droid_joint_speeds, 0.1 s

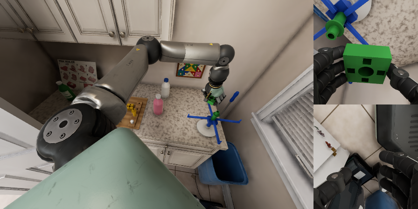R joints 12 29 -122 49 4 -17 27, 60 -327 558, -1 0 -100, 0 100 0, 40, tips 0 -30 145, 23 28 146, 0 28 146, -23 28 146. L joints 99 29 -98 86 -73 -10 55, 681 140 1202, 39 -4 -92, 4 100 -3, 52, tips 0 36 144, 23 -34 146, 0 -34 146, -23 -34 146. Torso joints 939. Base. Head 45 48. Camera 111 55 1664, 47 47 -74, 70 -71 0

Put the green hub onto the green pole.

[0.00, 0.00, 0.00, -0.01, 0.00, 0.00, 0.00, 0.68, 0.000, 0.000, 0.000, 0.000, 0.000, 0.000, 0.000, 0.000, 0.000, 0.000, 0.000, 0.000, 0.04, -0.78, -0.22, -1.07, 0.05, 0.57, -0.48, 0.70, 0.000, 0.000, 0.000, 0.000, 0.000, 0.000, 0.000, 0.000, 0.000, 0.000, 0.000, 0.000, 0.001, 0.000, 0.000, 0.00, 0.00, 0.00]
